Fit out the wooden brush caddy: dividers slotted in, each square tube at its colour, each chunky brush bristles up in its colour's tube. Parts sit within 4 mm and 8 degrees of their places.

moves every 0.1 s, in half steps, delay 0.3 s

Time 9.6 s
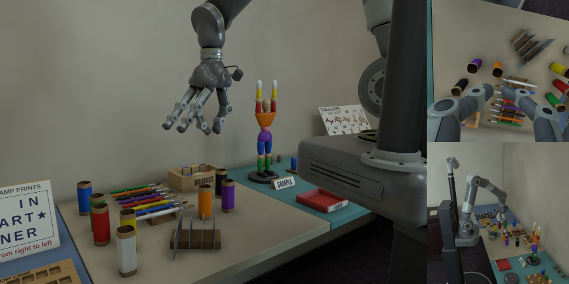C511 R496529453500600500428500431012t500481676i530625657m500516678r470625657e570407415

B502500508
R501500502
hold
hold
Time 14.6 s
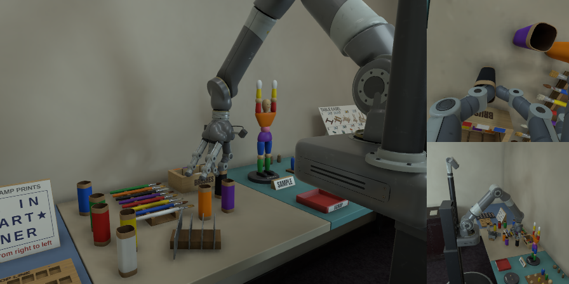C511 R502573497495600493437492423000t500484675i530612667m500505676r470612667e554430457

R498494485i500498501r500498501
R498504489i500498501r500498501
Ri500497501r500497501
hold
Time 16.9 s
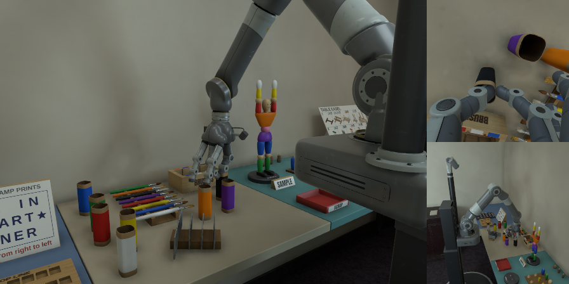C511 R503574492497600496437495423000t500484675i530595676m500506677r470595676e552428454

hold
R500490500
R500472500t500499500
R500462496500508500500t500500501i500509496m500505500r500509496
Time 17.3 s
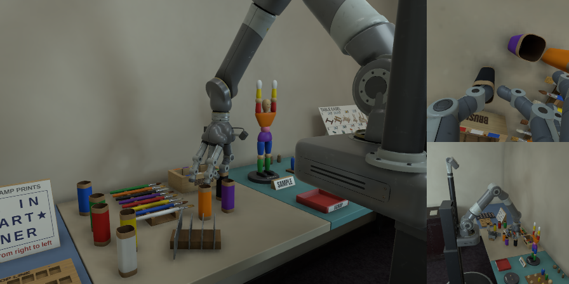C511 R503574492497600496437495423005t500480675i530595676m500509677r470595676e552428454

R495466489500520500500t500502501i500517491m500506501r500517491
R490474478499534498500i500517490m500506501r500517490
R486482466499548498500i500516489m500504501r500516489
R482488457502558499500i500514489r500514490
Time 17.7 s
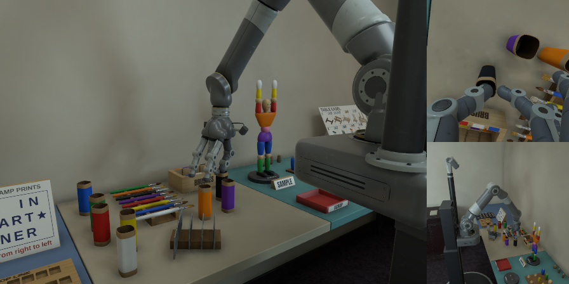C511 R503569492497600496435495424007t500479675i530597675m500510677r470597675e554425451

R483492454502564499500i500511492r500511492
R483494454500566500500r500506495e477488453
R483496459500566500500i500503498e475490454
R485498458499566498500r500502498
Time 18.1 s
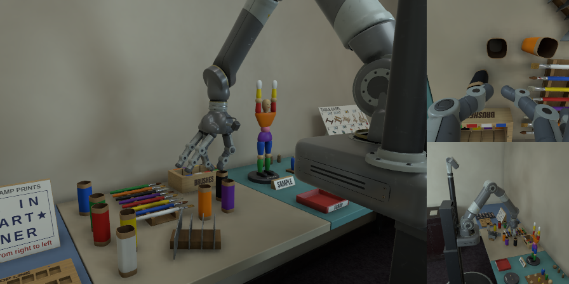C511 R500565486496600497416495446011t500481676i530616664m500515678r470616664e552421443

R484498460499566498500
R485500462500566500500
R485502462500566500500
R483502463499568498500i500501499
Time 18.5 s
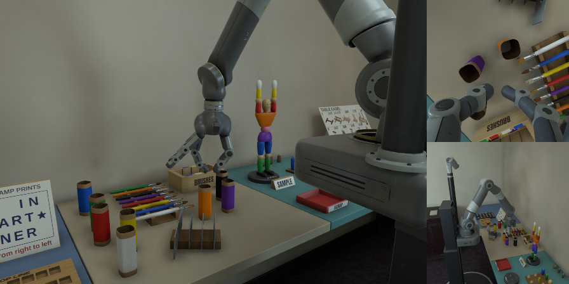C511 R496564475496600500400496501011t500481676i530625657m500516678r470622659e547419433

R485502465499568498500
R486502464500566500500
R487502465500566500500
R487502465499566498500
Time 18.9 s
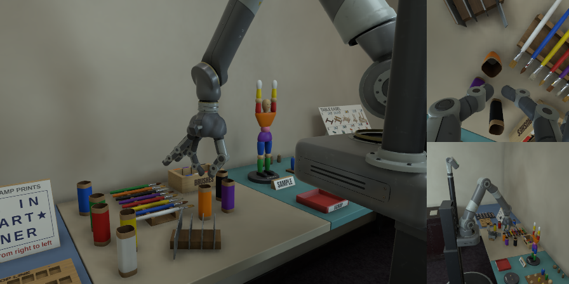C511 R493564467497600501414497551011t500481676i530624658m500516678r470622659e542418425

R485502465499566498500i500502498
R485502465500566500500
R486504466498566501500
R486504466498566501500
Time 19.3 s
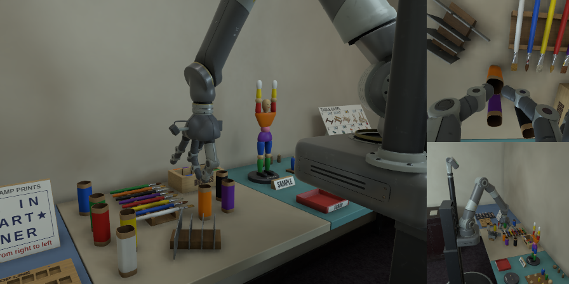C511 R490564459499600502451498587011t500481676i530623658m500516678r470622659e538419417

R486504466500566500500
R486506464500568500500
R486506464498568501500e481510455
R486506464498566501500e483512454
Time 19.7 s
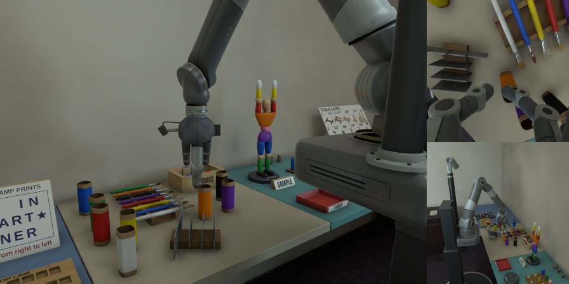C511 R487565452500600502494498600011t500481676i530623659m500516678r470622659e534420409

R485506462500566500500e485512458
R484508460500566500500e485512458
R484508460498566501500e484514456
R484510460498566501500e484516453
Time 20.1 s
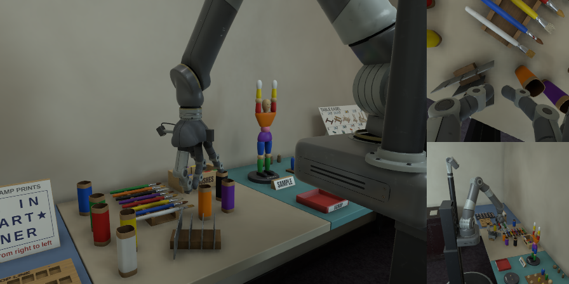C511 R483566443500600501551499586011t500481676i530623659m500516678r470622659e530422399

R482512457500566500500e486518452
R482516457500562500500e486520452
R484518460501556502500
R488520467501546502500
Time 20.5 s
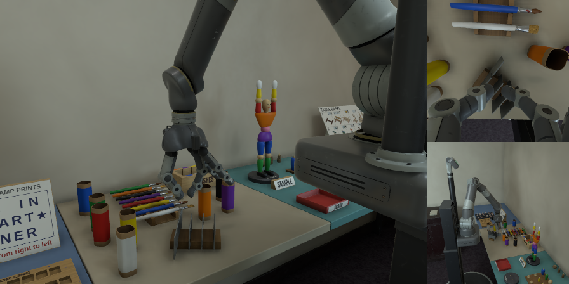C511 R480568434500600500587500549011t500481676i530623659m500516678r470622659e527425389

R493520478500534500500
R495514489498520501500
hold
hold
